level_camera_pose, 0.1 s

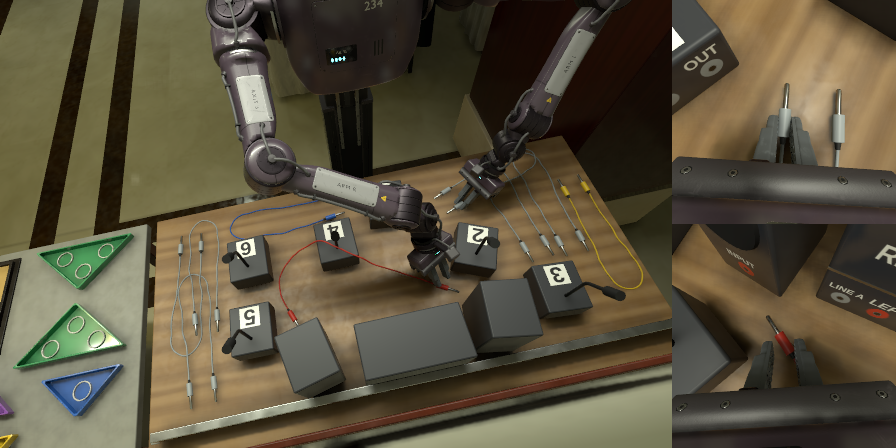R 185 928 321, 33 86 -38, -76 0 -65, 22. L 278 961 557, -43 86 -27, -53 0 84, 13. Base. Camera 976, -8 88 46, 100 9 0
R546732330533586462424500435022 L569740389457586473447500584013 B500500500

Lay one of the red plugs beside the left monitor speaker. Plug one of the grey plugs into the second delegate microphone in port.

R546728331532587462424499435022 L570741389458587473446500584000
